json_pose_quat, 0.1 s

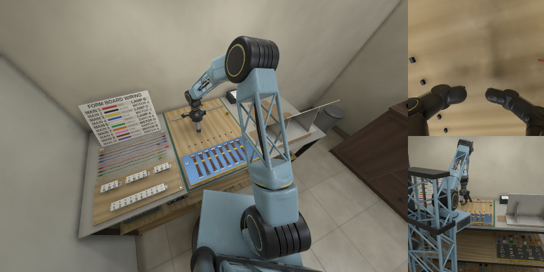R 656 329 40, -8 -9 -99, 97 24 -10, 27, tips 0 -26 158, 30 125 157, 0 25 160, -30 123 158. Base. Head 7 54. Camera 13 212 827, 59 7 -81, 12 -99 0
{"arm": {"position": [0.656, 0.329, 0.040], "rotation": [0.006, -0.615, -0.786, 0.060], "gripper": 0.027, "thumb": [0.000, -0.026, 0.158], "index": [0.030, 0.125, 0.157], "middle": [0.000, 0.025, 0.160], "ring": [-0.030, 0.123, 0.158]}, "base": [0.000, 0.000, 0.000], "head": [0.118, 0.938]}

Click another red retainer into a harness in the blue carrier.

{"arm": {"position": [0.651, 0.333, 0.039], "gripper": 0.028, "thumb": [0.000, -0.027, 0.159], "middle": [0.000, 0.024, 0.160], "ring": [-0.030, 0.125, 0.157]}}
